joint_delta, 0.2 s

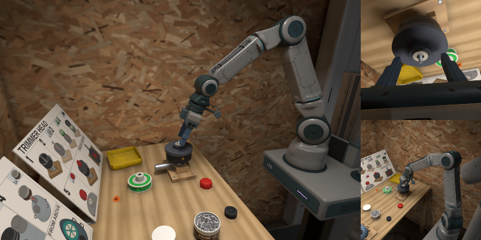R joints 38 18 34 113 -20 30 17, 574 -84 991, 39 -6 -92, 16 99 0, 69. Torso joints 477. Base. Camera 742 654 1341, -20 -92 -34, -98 21 0

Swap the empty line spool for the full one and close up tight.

R494503495500493496507500 B500500500
